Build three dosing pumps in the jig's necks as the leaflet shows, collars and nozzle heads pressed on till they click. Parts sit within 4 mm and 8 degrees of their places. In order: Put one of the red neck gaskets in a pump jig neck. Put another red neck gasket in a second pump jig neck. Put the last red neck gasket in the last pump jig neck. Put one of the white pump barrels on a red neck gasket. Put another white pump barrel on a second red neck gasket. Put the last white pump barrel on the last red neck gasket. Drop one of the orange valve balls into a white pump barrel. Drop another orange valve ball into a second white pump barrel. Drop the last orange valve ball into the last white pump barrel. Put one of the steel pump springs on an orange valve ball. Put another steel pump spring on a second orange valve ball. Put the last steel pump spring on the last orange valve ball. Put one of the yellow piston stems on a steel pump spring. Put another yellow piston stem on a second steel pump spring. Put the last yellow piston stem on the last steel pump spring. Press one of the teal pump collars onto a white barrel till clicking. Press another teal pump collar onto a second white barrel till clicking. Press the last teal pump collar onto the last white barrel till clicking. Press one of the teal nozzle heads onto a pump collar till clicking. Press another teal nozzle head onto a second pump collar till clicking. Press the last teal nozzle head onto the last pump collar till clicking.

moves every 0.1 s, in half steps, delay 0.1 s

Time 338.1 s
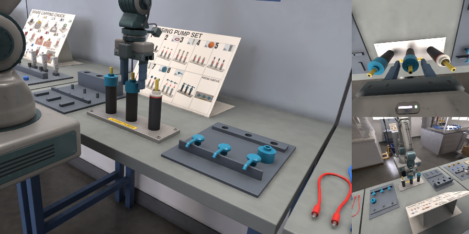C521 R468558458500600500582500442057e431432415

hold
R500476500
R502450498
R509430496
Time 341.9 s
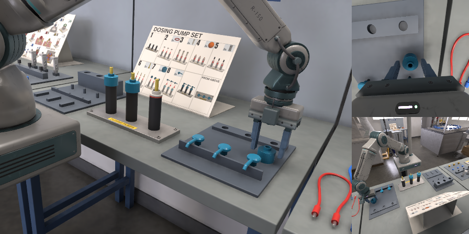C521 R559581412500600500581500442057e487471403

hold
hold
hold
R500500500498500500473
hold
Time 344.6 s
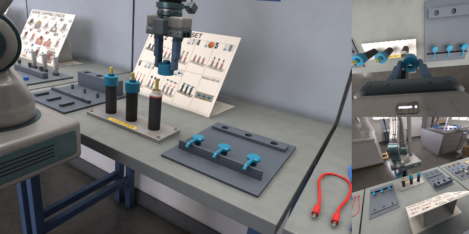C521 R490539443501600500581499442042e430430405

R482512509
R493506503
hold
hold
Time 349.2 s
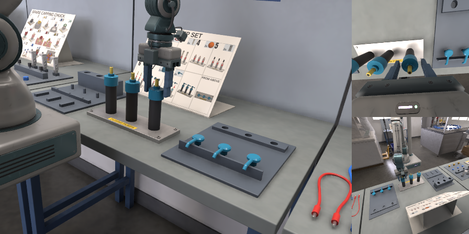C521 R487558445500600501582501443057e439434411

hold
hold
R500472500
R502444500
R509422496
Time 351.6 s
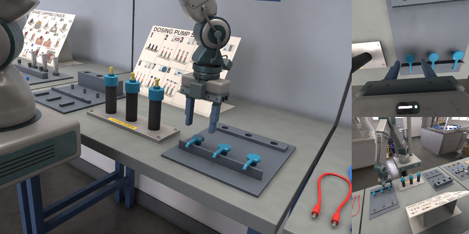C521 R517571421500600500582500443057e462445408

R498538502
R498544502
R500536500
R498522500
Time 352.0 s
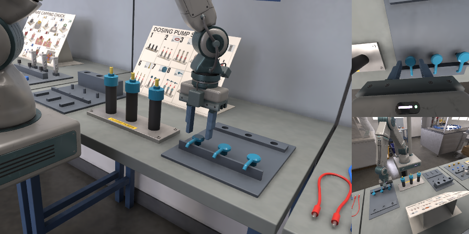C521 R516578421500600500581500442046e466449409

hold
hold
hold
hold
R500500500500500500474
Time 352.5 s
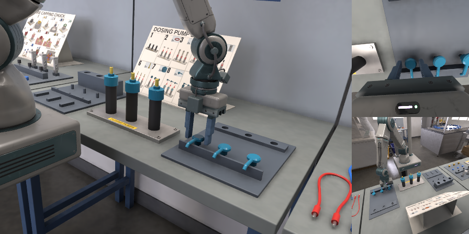C521 R516580421500600500581500442046e467449409

hold
hold
hold
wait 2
R500474500
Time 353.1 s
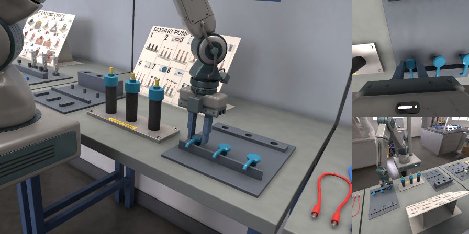C521 R516580421500600500581500442030e467449409

R498448502500496500500
R493426505500484500500
R486422509500470500500
R478422516500464500500
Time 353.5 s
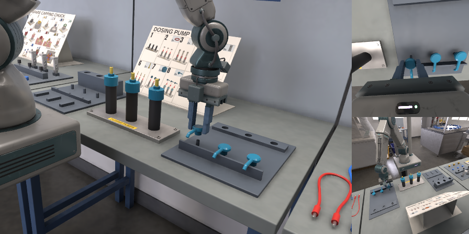C521 R516571421500600500584500446030e461445408

R467426524500462500500
R457434532500462502500
R452442537500462502500
R447448540500462502500
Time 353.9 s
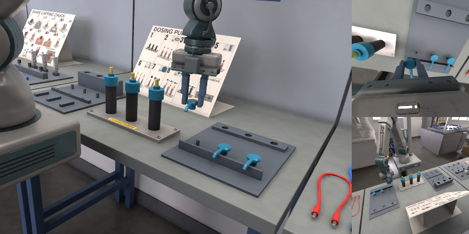C521 R509556426501600500595500470030e449437404

R442454543502462500500
R439460547502462500500
R437466548500462500500
R437470548500462500500
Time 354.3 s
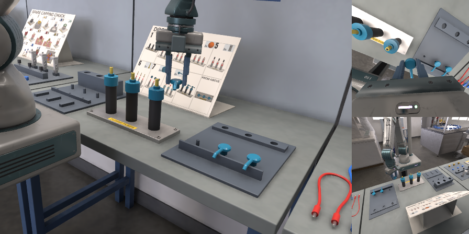C521 R498546434500600501600500496030e437432403

R435474548500462502500
R435476550500462502500
R432480551500462502500
R432484551500462500500
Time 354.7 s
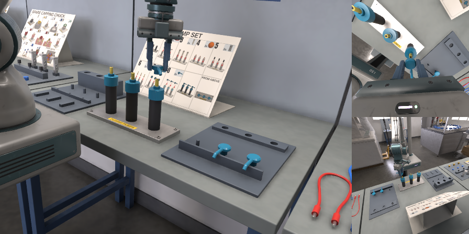C521 R485541444500600500597500524030e428429403

R433486549502462500500
R433490549502462500500
R430492551500462500500
R430496553500462500500
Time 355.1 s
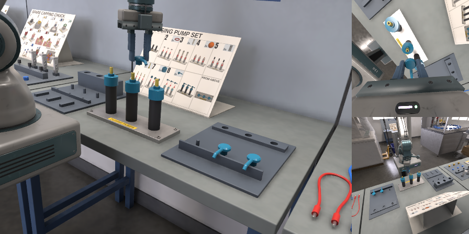C521 R469537456500600500586499552030e420428403

R432498551500462502500
R434504552500462502500
R437512548500462500500
R452522537502470500500
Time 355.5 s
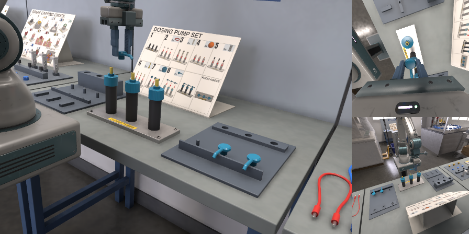C521 R457537465500600500571500571030e419428404

R469526522502480500500
R486518509502490500500
R495508503500496500500
hold
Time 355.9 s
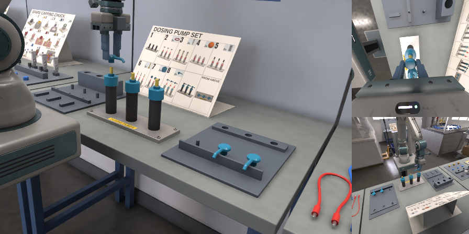C521 R449542471500600500558500581030e421429407

hold
hold
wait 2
R502512500
R502524500500502500500
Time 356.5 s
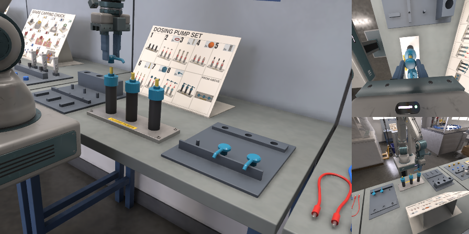C521 R449542471500600500558500581030e421429408

R502524500
R500514498
hold
R500502500
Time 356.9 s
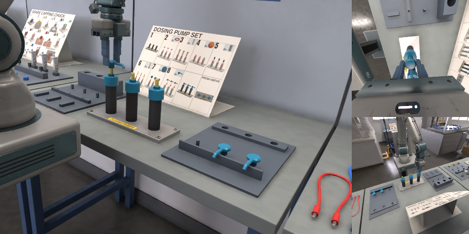C521 R449546471500600500559500581030e423429410

hold
hold
hold
R500510500
R500516500
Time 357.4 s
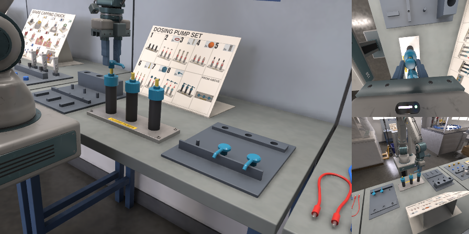C521 R449546471500600501559499581030e424430410

R500522500
R500524500
R500524500
R502512500
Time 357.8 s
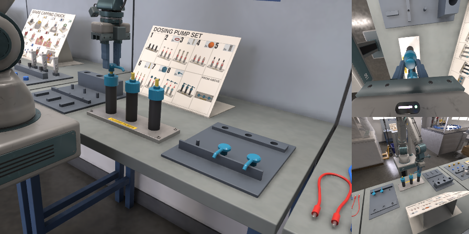C521 R449548471500600501559499581030e425430411

R500496498
R500478498
R500462500
R500458500
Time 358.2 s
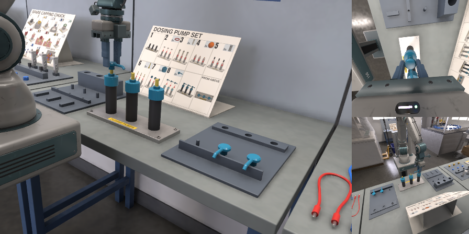C521 R450546471500600500559500581030e424430410

R500474500
R500490500
hold
hold
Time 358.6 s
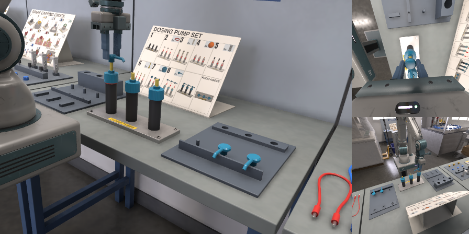C521 R449541471500600500559500581030e421429407

hold
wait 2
R500516500
R500530500
R502538500
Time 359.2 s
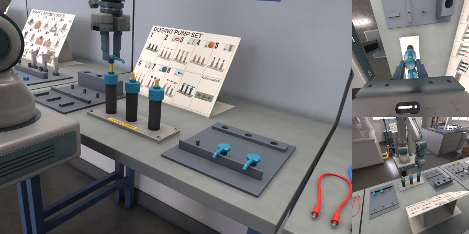C521 R449543471500600500559500581030e421429408

R500534500
R500520500
R500508500
hold
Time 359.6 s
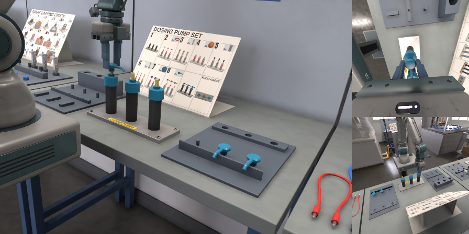C521 R450548471500600501559500581030e425430411

hold
hold
R500504500500500500516
hold
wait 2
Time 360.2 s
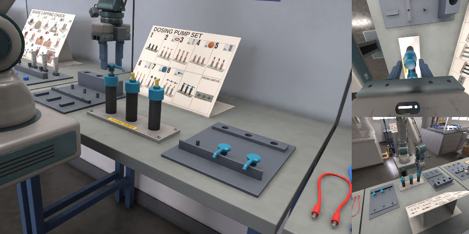C521 R450549471500600501559500581046e425430411

hold
hold
R500474500
R502450498500502500500
R509436494500508500500
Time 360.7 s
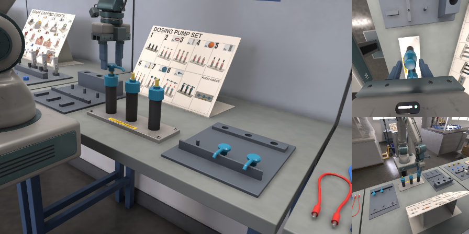C521 R450547471500600500559500581046e424430410

R521442486500514500500
R543462470500524502500
R563484454500532500500
R574502446500536500500
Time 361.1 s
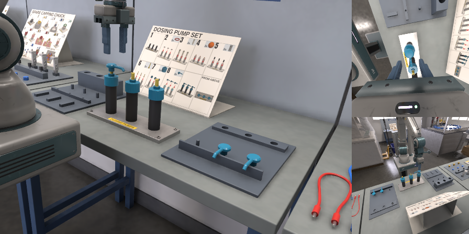C521 R454536468500600501566500575046e418428404

R575510444500536500500
R572514445500536500500
R572518445498538500500
R574520446498538500500
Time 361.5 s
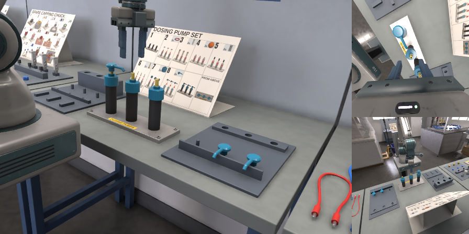C521 R469537457500600501583500555046e421428403

R574522446498536500500
R572524445500536500500
R572526447500536498500e546510497
R572528447500538498500
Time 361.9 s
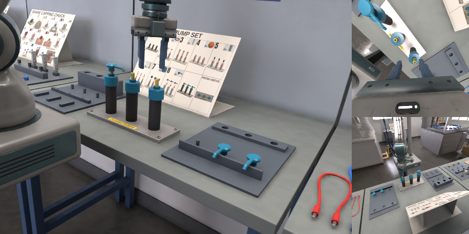C521 R484542446499600500595501532046e428430403

R570528447500538500500
R570528447500536500500
R570530447498536500500
R570532447498536500500
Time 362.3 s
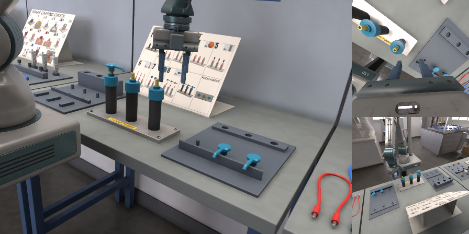C521 R498547435499600501600501505046e439432403

R570534449498538498500
R570534449500538498500
R568536449500536500500
R568540449500536500500
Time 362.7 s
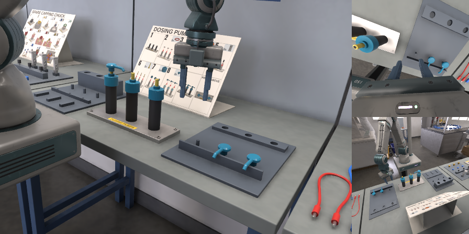C521 R513554424500600500598500479046e450437403

R567544452500536498500
R563548454498536498500
R556550458498534500500
R539548471500528500500
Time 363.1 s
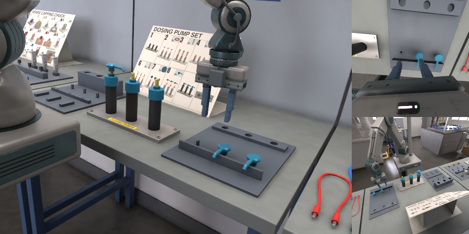C521 R526563414500600500589500455046e463445402

R522540484500520498500
R507524493
hold
hold
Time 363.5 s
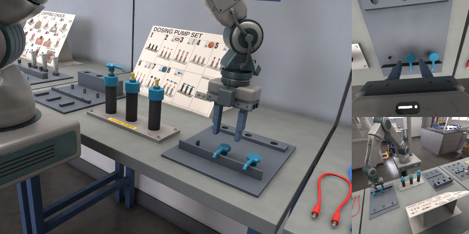C521 R532571410500600500581500442046e470451403

hold
hold
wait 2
R500518502
R500536502
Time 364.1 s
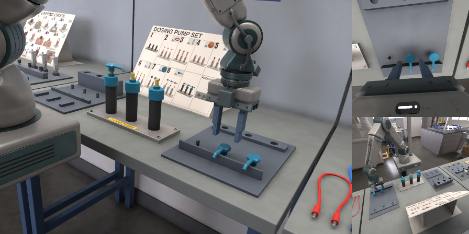C521 R532571410500600500582500442046e470451403

R500544502
R500536500
R500520500
R500508500
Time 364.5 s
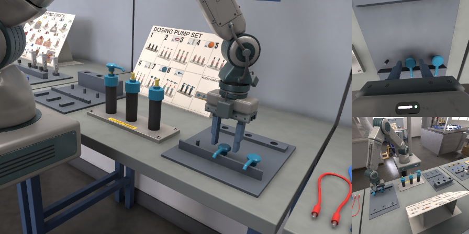C521 R532579410500600500582500442046e474454403

hold
hold
hold
R500500500500500500474
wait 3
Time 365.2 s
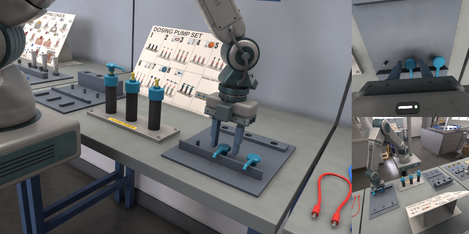C521 R532580410500600500582500442046e474455403

hold
hold
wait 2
R500474502
R497450504500496500500
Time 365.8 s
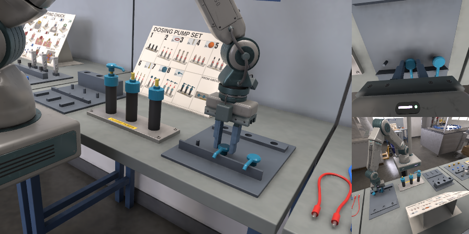C521 R532580410500600500582500442030e474455403

R485436511500484500500
R471438521500470500500
R461444529500464500500
R452450533500462502500
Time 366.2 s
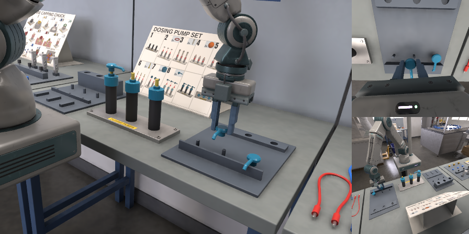C521 R528567413501600500589499454030e467448402

R447456538500462502500
R447458540500462500500
R447460540500462500500
R445462540500462502500
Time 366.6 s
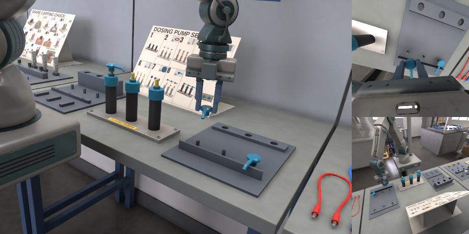C521 R518558421501600500598499480030e456441402

R444464542500462502500
R444466544502462500500
R442466543502462500500
R443468541500462500500
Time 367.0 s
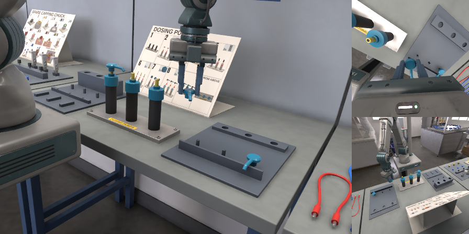C521 R505550430501600501599499510030e444434402

R442470543500462502500
R442472545500462502500
R442474543500462500500
R442474545500462500500
